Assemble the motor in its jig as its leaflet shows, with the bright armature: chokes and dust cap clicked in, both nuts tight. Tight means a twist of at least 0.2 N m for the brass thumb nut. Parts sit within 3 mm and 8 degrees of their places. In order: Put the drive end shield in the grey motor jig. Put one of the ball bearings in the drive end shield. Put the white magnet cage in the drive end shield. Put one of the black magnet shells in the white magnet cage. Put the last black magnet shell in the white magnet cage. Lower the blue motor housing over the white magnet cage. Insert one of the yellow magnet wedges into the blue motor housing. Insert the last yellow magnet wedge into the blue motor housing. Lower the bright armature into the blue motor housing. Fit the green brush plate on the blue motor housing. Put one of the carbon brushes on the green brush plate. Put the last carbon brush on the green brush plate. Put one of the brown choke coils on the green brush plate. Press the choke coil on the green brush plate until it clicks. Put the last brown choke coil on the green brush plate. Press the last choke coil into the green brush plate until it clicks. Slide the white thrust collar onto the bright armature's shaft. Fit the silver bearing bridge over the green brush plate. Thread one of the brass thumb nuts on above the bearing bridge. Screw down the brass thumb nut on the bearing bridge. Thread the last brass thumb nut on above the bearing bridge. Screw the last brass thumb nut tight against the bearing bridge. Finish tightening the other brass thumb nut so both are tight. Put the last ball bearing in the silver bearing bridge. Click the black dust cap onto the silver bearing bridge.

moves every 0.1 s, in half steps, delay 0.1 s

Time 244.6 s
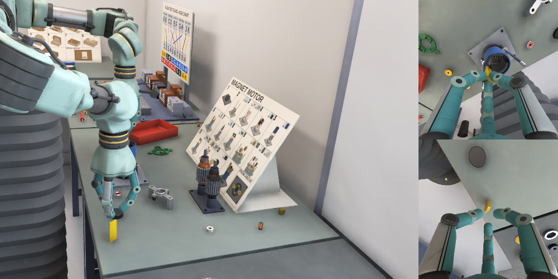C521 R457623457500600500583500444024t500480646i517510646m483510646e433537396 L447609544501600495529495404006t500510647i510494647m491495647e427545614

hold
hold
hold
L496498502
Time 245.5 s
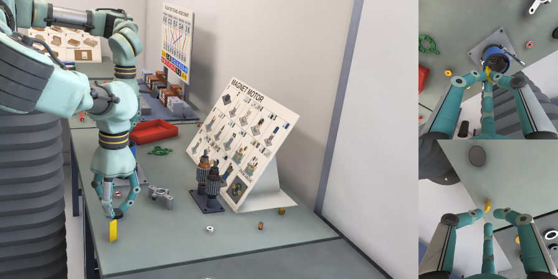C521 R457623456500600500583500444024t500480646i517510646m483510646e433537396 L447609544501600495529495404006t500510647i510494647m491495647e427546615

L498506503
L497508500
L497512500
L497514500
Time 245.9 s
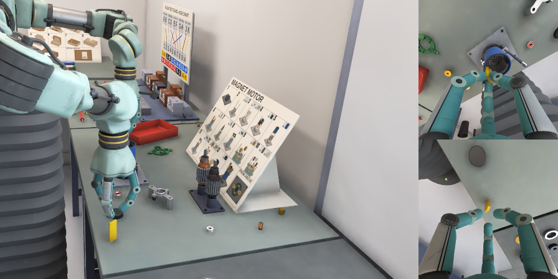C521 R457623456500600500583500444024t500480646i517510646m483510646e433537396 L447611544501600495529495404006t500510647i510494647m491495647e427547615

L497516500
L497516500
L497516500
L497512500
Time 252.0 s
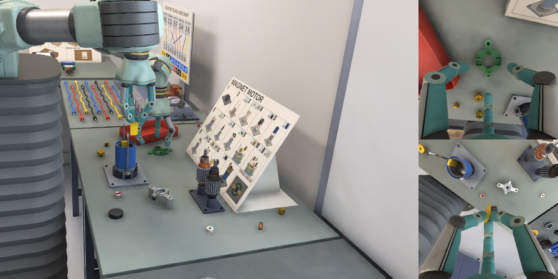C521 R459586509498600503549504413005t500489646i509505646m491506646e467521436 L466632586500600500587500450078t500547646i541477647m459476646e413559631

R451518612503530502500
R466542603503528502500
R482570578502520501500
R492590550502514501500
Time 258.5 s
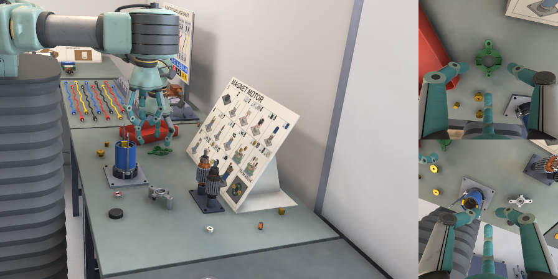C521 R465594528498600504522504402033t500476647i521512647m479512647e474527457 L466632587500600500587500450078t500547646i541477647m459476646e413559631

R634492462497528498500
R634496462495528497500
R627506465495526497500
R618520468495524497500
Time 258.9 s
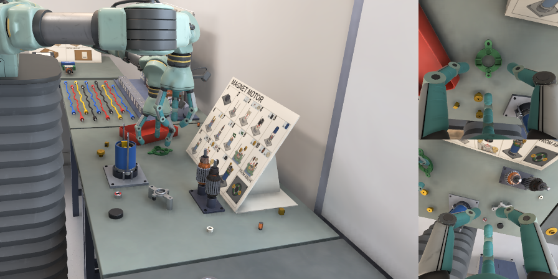C521 R487593522498600502506502400033t500475647i521512646m479512647e473525453 L466632586500600500587500450078t500547646i541477647m459476646e413559631

R594534473498518496500
R564540482498512496500
R534534490
R513520495500504497500 L497496500
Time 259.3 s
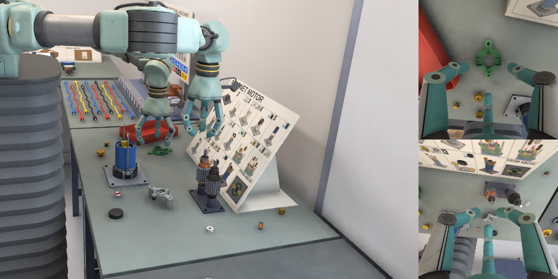C521 R504597518499600500495500400033t500475647i521512646m478512647e474528454 L466632587500600500587500450078t500547646i541477647m459476646e413559631

hold
hold
hold
hold
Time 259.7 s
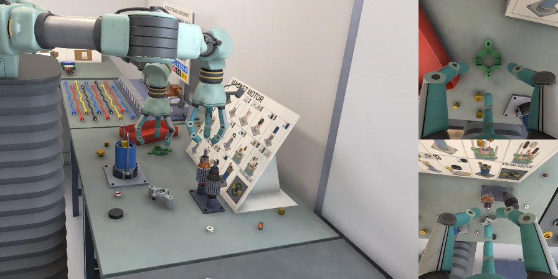C521 R506600517500600500493500400033t500475647i521512646m478512647e474529454 L466632587500600500587500450078t500547646i541477647m459476646e413559631

hold
R498508503
R499522504
R499542504
R498556503
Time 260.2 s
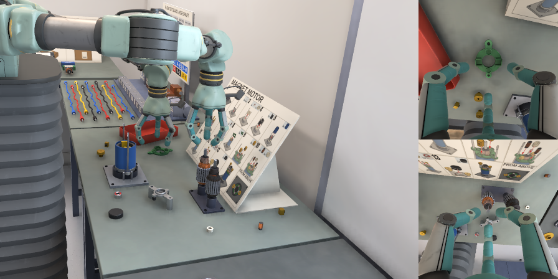C521 R506603517500600500493500400033t500475647i521512646m478512647e474531455 L466632587500600500587500450078t500547646i541477647m459476646e413559631

R496562502
R497560500
R497548500
R497534500
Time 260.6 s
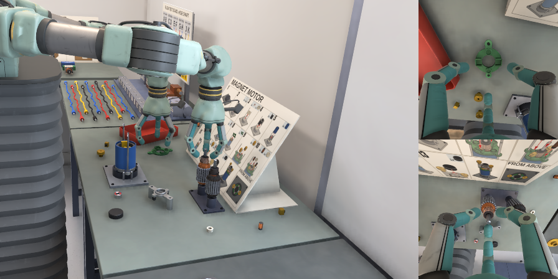C521 R506612518500600500493500400033t500475647i521512646m478512647e474536456 L466632587500600500587500450078t500547646i541477647m459476646e413559631

R497518500
hold
hold
Rt500505500i497498500m504498500
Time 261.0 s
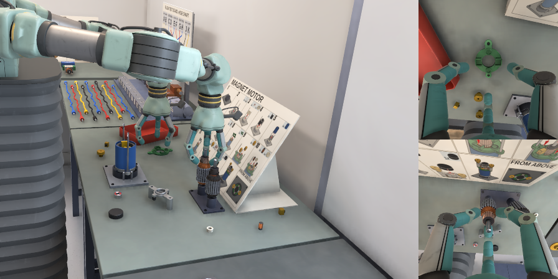C521 R506616518500600500493500400033t500475647i521512646m478512647e474539457 L466632587500600500587500450078t500547646i541477647m459476646e413559631

Rt500506500i496498500m505497500
Rt500506500i496498500m505497500
Rt500506500i496498500m505497500
Rt500501500i496498500m503498500
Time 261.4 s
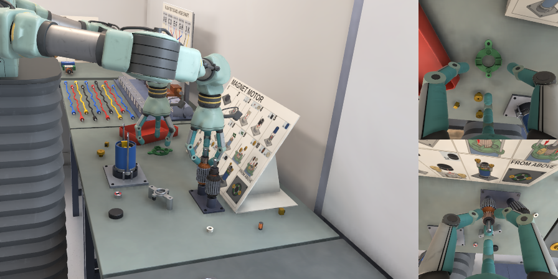C521 R506616518500600500493500400024t500481647i518510647m483510647e474539457 L466632587500600500587500450078t500547646i541477647m459476646e413559631

Rt500505497i494496497m507496496
Rt500513493i484491491m517490490
Rt500521489i476486484m525486483
Rt500519490m523487485
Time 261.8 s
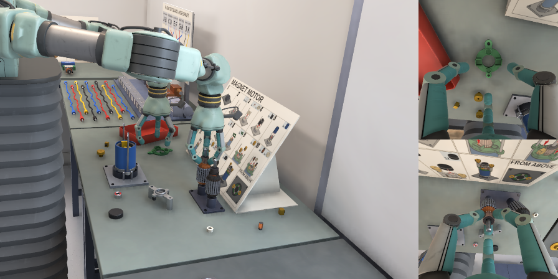C521 R506616518500600500493500400017t500484646i515509646m486508645e474539457 L466632587500600500587500450078t500547646i541477647m459476646e413559631

R497496500t500516491i480488487m518490489
R497490500t500517491i480489487m520488487
R497480500i479488486m521487486
R497468500t500516492i481489488m519488488
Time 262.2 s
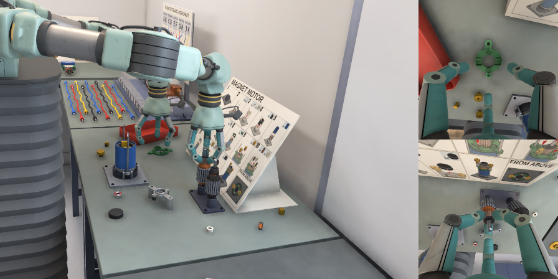C521 R506615517500600499493499400014t500485645i513508645m487508645e474538457 L466632587500600500587500450078t500547646i541477647m459476646e413559631

R496452502t500517490i479487486m522487485
R496444502t500518490i478487485m523486484
R496444502
R498454503i477487484
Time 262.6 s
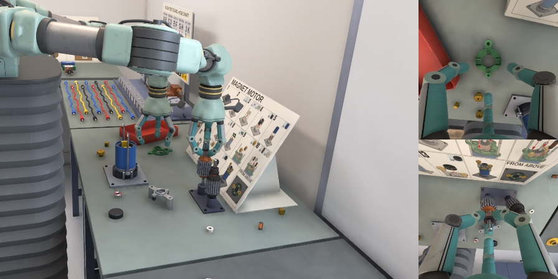C521 R506609517500600500493500400014t500486645i514508645m488508645e474535456 L466632586500600500587500450078t500547646i541477647m459476646e413559631

R499470502
R497484500
hold
hold
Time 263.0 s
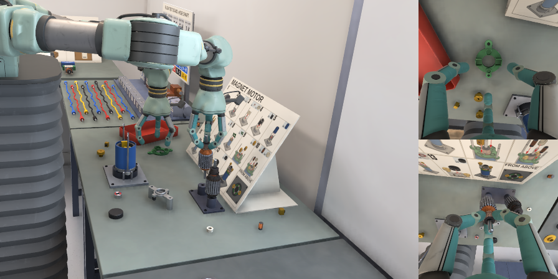C521 R506605518500600500493500400014t500486645i514509645m487508646e474532456 L466632587500600500587500450078t500547646i541477647m459476646e413559631

hold
hold
R482480505
R466462510499500502500
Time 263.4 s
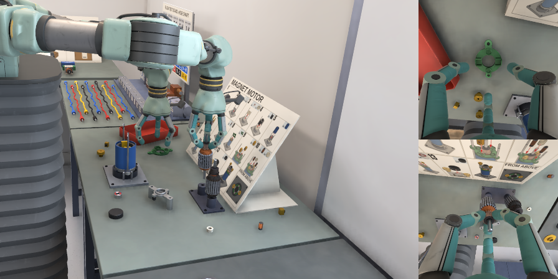C521 R506605518500600500493500400015t500486645i514508645m487507646e474532455 L466632587500600500587500450078t500547646i541477647m459476646e413559631

R441434522497502500500t500518489m524488483
R418416530496504502500
R399412539496506502500
R385420542496506502500
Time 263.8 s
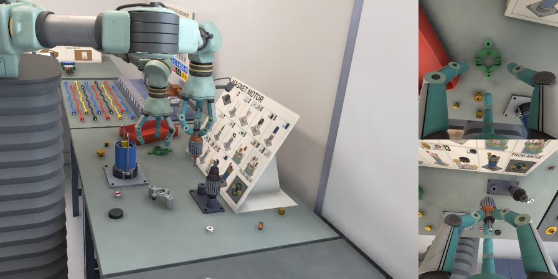C521 R497595521500600499492499400015t500485645i515508645m486507646e474527455 L466632586500600500587500450078t500547646i541477647m459476646e413559631

R376442545494506501500
R369464547494508501500
R363482548493508503500m526489483
R362492550493508503500
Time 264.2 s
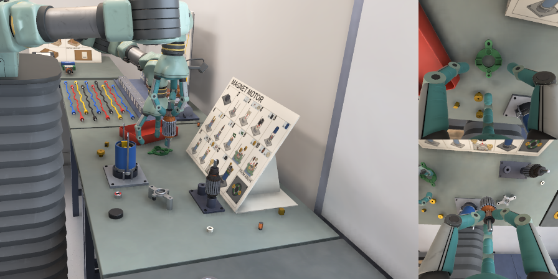C521 R477587529499600496488496401016t500485645i515508645m486507646e474521460 L466632587500600500587500450078t500547646i541477647m459476646e413559631

R366500548493506503500
R373508545496506502500
R397532535496506502500
R426554526
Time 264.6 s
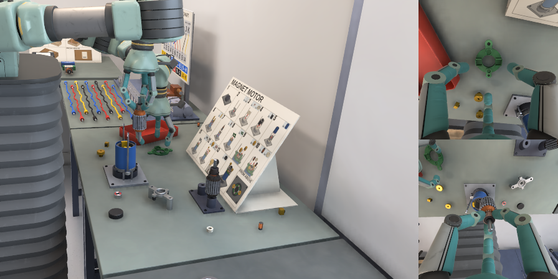C521 R456588536498600493484493402016t500486645i515508645m487508646e475522472 L466632587500600500587500450078t500547646i541477647m459476646e413559631

R459562513e503560534
R479556505e502554518
R491534499e501536506
Rt500518490i475489484e501516498
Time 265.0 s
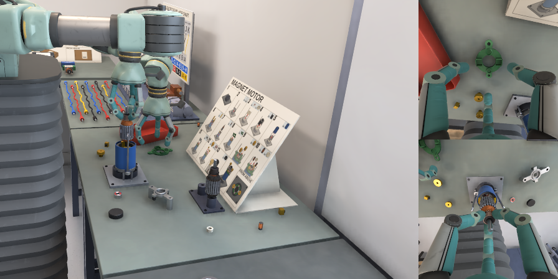C521 R450597539497600492483491402016t500486645i515508645m487508646e476530479 L466632587500600500587500450078t500547646i541477647m459476646e413559631

R497502498
hold
hold
hold
R500496500
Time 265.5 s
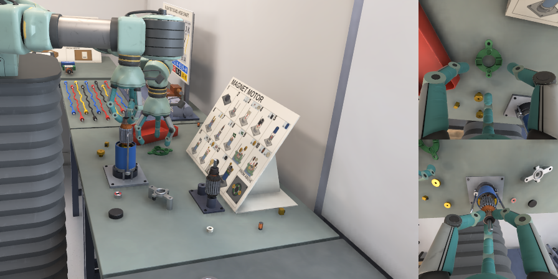C521 R449599539497600492483492402016t500486645i515508645m487508646e476532479 L466632587500600500587500450078t500547646i541477647m459476646e413559631

R500498500499500502500
R498502499
R497506500
R497510500
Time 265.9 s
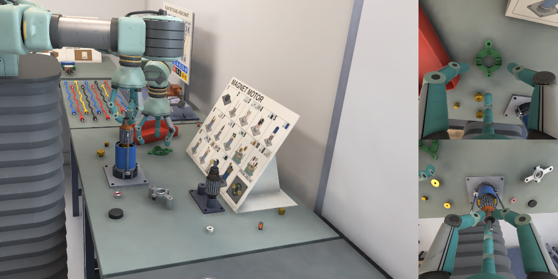C521 R449600539496600492483491402016t500486645i515508645m487508646e476533479 L466632587500600500587500450078t500547646i541477647m459476646e413559631

R497514500
R498520499
R497524498
R497526498
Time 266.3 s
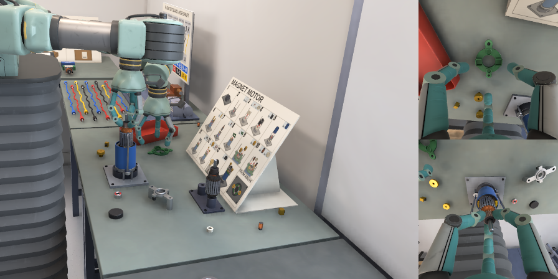C521 R449602539497600492483491402016t500487645i515509646m487509646e476534479 L466632587500600500587500450078t500547646i541477647m459476646e413559631

R497532498
R498532499t500512493i475484483m523484483
R499528502
Rt500514492i475487484m523486484
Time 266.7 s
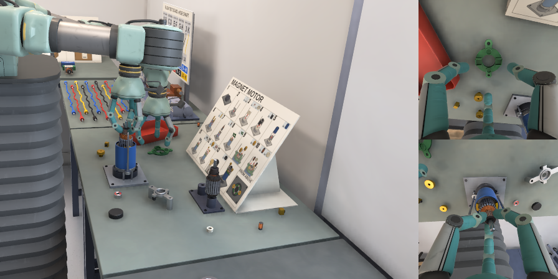C521 R449607539496600492483491402014t500490643i516509646m487509645e476538479 L466632587500600500587500450078t500547646i541477647m459476646e413559631

hold
R497506498
hold
hold
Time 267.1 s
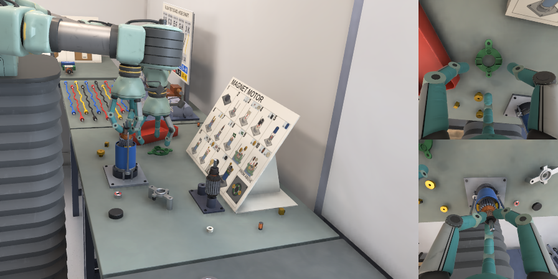C521 R449607539497600492483491402014t500490643i516509646m488509645e476538479 L466632587500600500587500450078t500547646i541477647m459476646e413559631

R498494499
R498482499
R497470498
R497460498501500498500t500516490m522486485
R497456498
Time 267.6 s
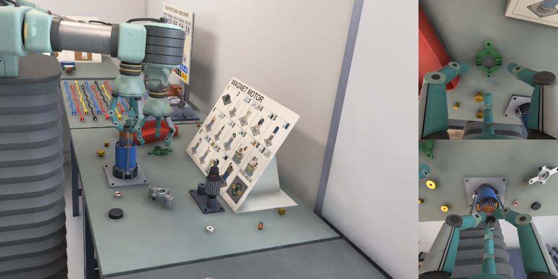C521 R449605539496600492483491402014t500489644i516509646m487509645e476537479 L466632587500600500587500450078t500547646i541477647m459476646e413559631

R497458498
R497470500
R497480500
Rt500517489i476486485
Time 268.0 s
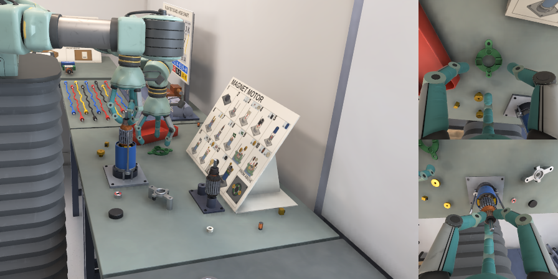C521 R449599539497600492483492402015t500488644i516509646m487509646e476532479 L466632587500600500587500450078t500547646i541477647m459476646e413559631

R498494499
hold
hold
R497498500
R497498500500498497500
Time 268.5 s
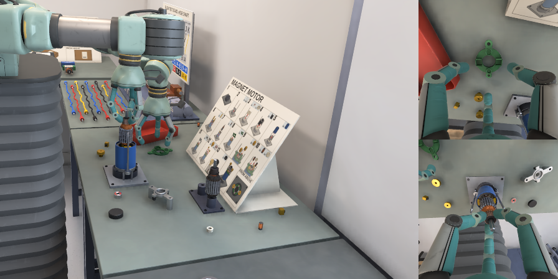C521 R449599539497600492483492402015t500488644i516509646m487510646e476532479 L466632587500600500587500450078t500547646i541477647m459476646e413559631

R499502502
R497506500
R497510500
R498516499t500518488i477485485m521485485
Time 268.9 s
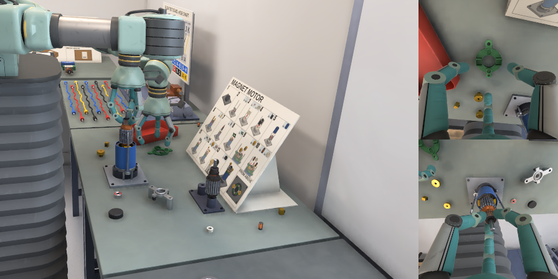C521 R449600539498600492484492402015t500488644i516509646m487510646e476533480 L466632587500600500587500450078t500547646i541477647m459476646e413559631

R498520499
R498524499
R498526499
R498524499
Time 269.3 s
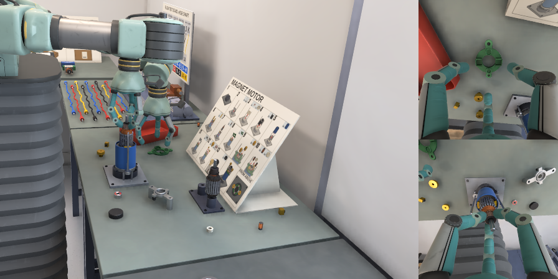C521 R449603539498600492484491402015t500488644i517509646m487510646e476535480 L466632587500600500587500450078t500547646i541477647m459476646e413559631

R498520499
R497512500
R497508500t500518489m520484485
hold
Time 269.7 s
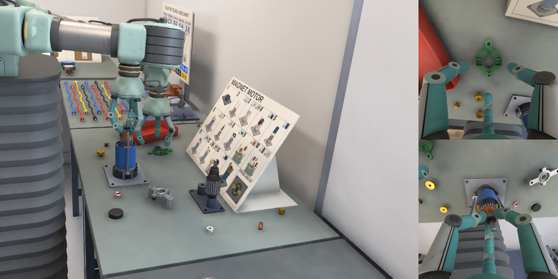C521 R449607539498600492484491402015t500488643i517509646m487510646e476537480 L466632587500600500587500450078t500547646i541477647m459476646e413559631

hold
R498494499
R498482496
R498470496
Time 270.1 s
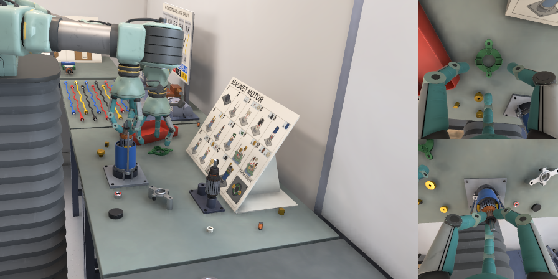C521 R449607539498600491484491402015t500488643i517509646m487510645e476537480 L466632587500600500587500450078t500547646i541477647m459476646e413559631

R497460498502502501500
R495456497m520484486
R495458497
R497470498
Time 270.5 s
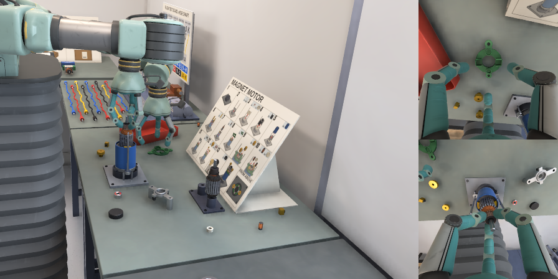C521 R449602539498600492483492402015t500488644i517509646m487509646e476534479 L466632587500600500587500450078t500547646i541477647m459476646e413559631

Rt500519488i478485486m520484486
hold
hold
R497494500
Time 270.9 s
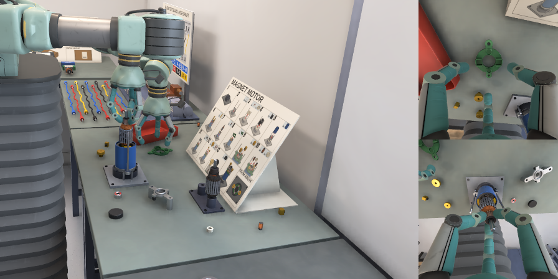C521 R449599539498600492483492402015t500488643i517509646m487509646e476532479 L466632587500600500587500450078t500547646i541477647m459476646e413559631

hold
hold
R496496502494500498500
R495498504489498495500
R495502504489498495500
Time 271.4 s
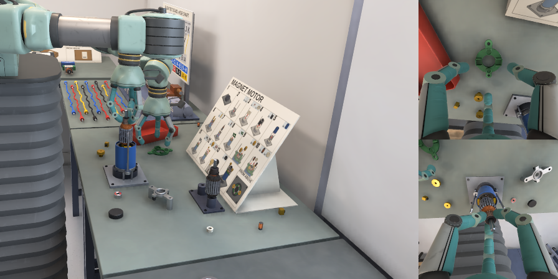C521 R449599539498600491483491402015t500488643i517509646m487509646e476532479 L466632587500600500587500450078t500547646i541477647m459476646e413559631

R496506502
R497510500t500520487i479484486m519483486
R498516499
R498522499
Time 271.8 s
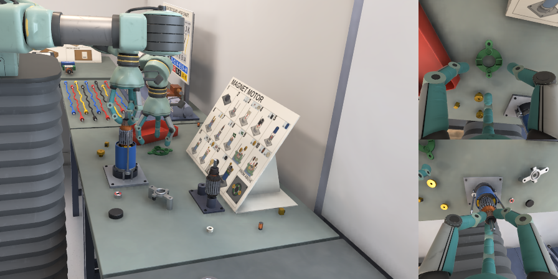C521 R449601540500599487483487402015t500488643i517509646m487509646e476531484 L466632587500600500587500450078t500547646i541477647m459476646e413559631

R498526499
R498526499
R498524499
R496518499
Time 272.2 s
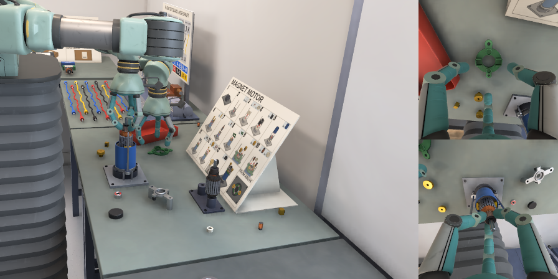C521 R449605539500599487483487402015t500488643i517509646m487509646e476534484 L466632587500600500587500450078t500547646i541477647m459476646e413559631

R496512499
R498506499
hold
R498498499
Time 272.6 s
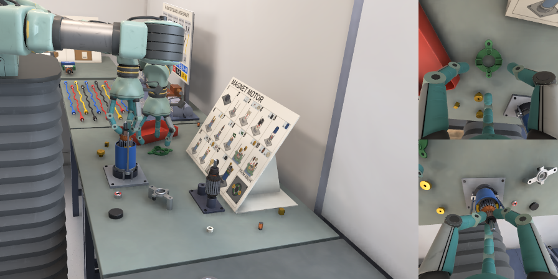C521 R449608539500599487483487402015t500488643i517509646m487509646e476536484 L466632587500600500587500450078t500547646i541477647m459476646e413559631

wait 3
R497498500
R498502499m518483487
R498506499
R498510499
